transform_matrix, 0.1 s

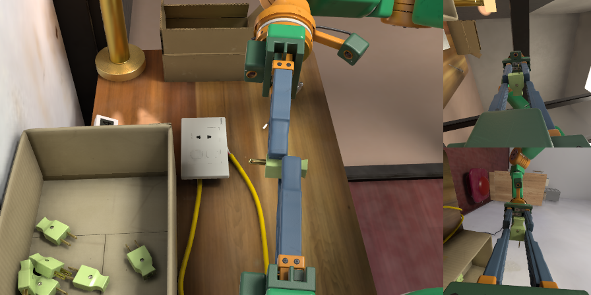R 345 -87 232, 15 97 -20, 3 19 98, 25. L 336 -60 227, -13 -97 19, 3 19 98, 31. Camera 423 257 642, -4 -66 -75, -100 5 1
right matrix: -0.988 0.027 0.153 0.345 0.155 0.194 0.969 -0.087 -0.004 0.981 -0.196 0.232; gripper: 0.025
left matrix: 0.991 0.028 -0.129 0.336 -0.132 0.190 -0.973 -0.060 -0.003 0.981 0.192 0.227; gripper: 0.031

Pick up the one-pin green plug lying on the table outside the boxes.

right matrix: -0.988 0.026 0.153 0.345 0.155 0.194 0.969 -0.087 -0.004 0.981 -0.195 0.232; gripper: 0.000
left matrix: 0.991 0.028 -0.129 0.338 -0.132 0.191 -0.973 -0.060 -0.002 0.981 0.193 0.228
